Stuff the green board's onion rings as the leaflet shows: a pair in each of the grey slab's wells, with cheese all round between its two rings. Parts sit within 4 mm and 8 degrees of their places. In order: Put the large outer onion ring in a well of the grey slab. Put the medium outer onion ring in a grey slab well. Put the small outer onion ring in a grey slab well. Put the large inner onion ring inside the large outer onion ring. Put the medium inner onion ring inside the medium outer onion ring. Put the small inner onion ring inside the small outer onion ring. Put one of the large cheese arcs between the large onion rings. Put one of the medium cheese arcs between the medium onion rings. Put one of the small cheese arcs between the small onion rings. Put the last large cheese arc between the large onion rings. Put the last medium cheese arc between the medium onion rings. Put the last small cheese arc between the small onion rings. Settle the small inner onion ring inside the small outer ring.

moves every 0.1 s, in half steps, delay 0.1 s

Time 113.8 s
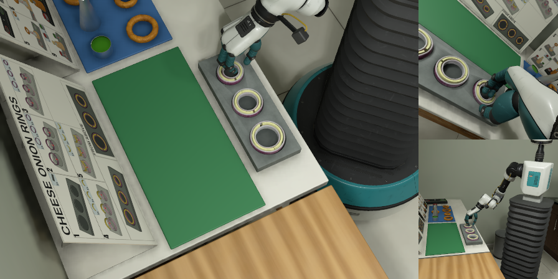C565 R523802439500600500410500456024t515527624i523567625m506567625r490540564l478539558e561764529

R487400453m500508500r500500502
R482396435
R479400429l500500501
R481416437
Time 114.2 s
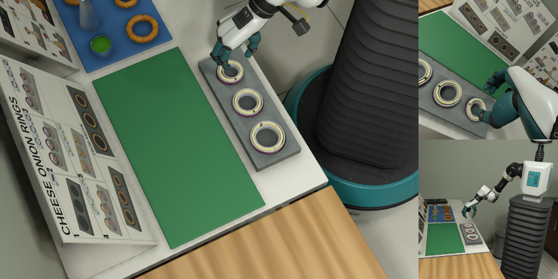C565 R519783429500600499410500456040t515519624i523574625m506574625r490540566l479539559e551766513

R488440455
R494468477
hold
hold
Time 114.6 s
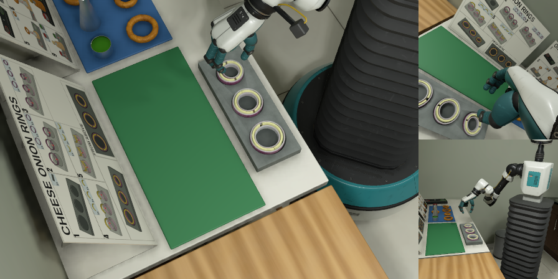C565 R517775423500600500410500456040t515519624i523574625m506575625r490540566l479539560e549768502

hold
hold
hold
hold
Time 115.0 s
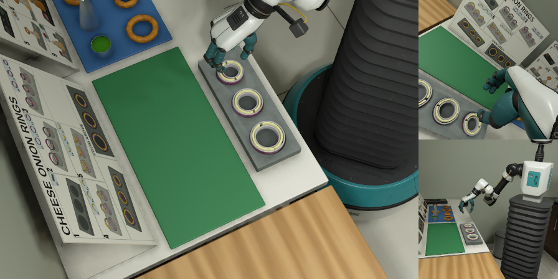C565 R517775423500600500410500456040t515519624i523574625m506575625r490540566l479539560e549768502

hold
hold
hold
hold
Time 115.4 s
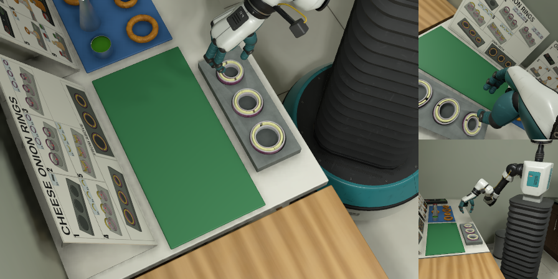C565 R517775423500600500410500456040t515519624i523574625m506575625r490540566l479539560e549768503

hold
hold
hold
hold
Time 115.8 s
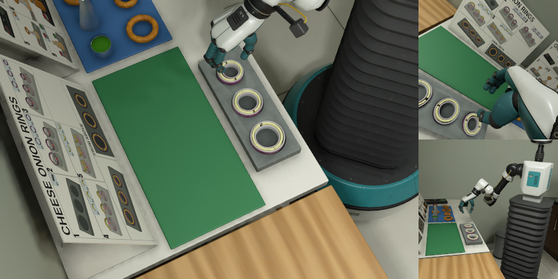C565 R517775423500600500410500456040t515519624i523574625m506575625r490540566l479539560e549768503

done
